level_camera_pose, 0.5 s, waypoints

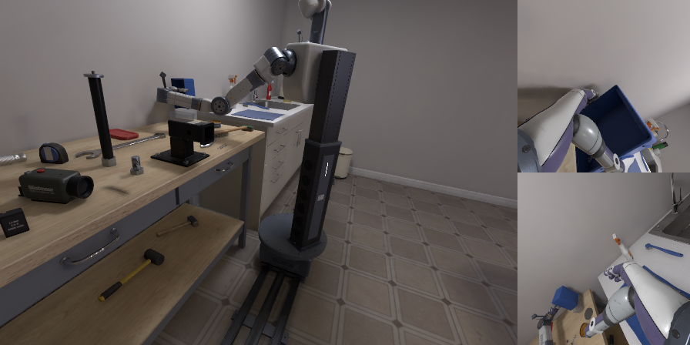R 107 -97 1792, -79 34 -52, -47 21 86, 96, tips 15 -12 123, 21 106 124, 4 106 125, -13 107 122, -28 104 102. L -474 148 1548, 55 -3 84, 83 -7 -55, 96, tips 15 22 119, 21 -112 120, 4 -109 125, -13 -109 120, -28 -103 103. Base. Camera 1229, 3 39 92, 100 -8 0
R527476698421534448453521586096t500500500i500500500m500500500r500500500l500500500 L381537637555497584583493445096t500500500i500500500m500500500r500500500l500500500 B500500500

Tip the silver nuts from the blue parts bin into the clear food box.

R527476698421533448453521586096 L380538633551481584585495448096t495478505i499517505m503516502r502512503l500501501
